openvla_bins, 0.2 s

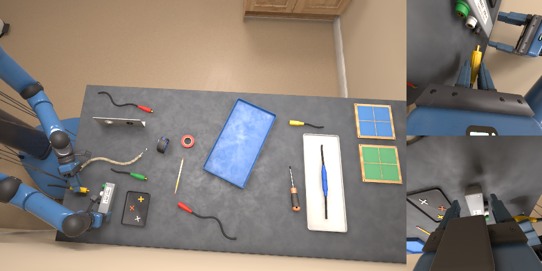R -442 336 1197, 4 10 99, -99 -15 5, 72. L -548 229 1222, 23 94 25, 7 24 -97, 20. Base. Camera 1297, -1 -30 -95

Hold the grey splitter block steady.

128 131 141 128 128 128 196 128 128 128 128 128 128 0 128 128 128
